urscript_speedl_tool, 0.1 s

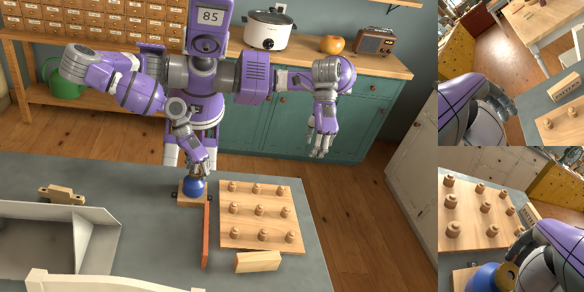R 30 763 808, -1 100 -1, 76 0 -65, 47, tips 16 16 124, 24 78 126, 6 77 126, -10 40 66. L 360 582 770, 0 100 0, -12 0 99, 46, tips 15 -16 125, 24 -77 126, 7 -77 126, -10 -40 66. Base. Camera 888, 9 62 78, 99 -14 0

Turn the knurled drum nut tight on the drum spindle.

speedl(in_tool([0.000, 0.000, 0.000, -0.01, -0.01, -0.04]), a=5) # right
rq_move(131) # right
set_thumb([0.000, 0.000, 0.000]) # right
set_index([0.000, 0.000, 0.000]) # right
set_middle([0.000, 0.000, 0.000]) # right
set_ring([0.000, 0.000, 0.000]) # right
speedl(in_tool([0.000, 0.000, 0.000, 0.00, 0.00, 0.00]), a=5) # left
rq_move(132) # left
set_thumb([0.000, 0.000, 0.000]) # left
set_index([0.000, 0.000, 0.000]) # left
set_middle([0.000, 0.000, 0.000]) # left
set_ring([0.000, 0.000, 0.000]) # left
set_base([0.000, 0.000, 0.00])
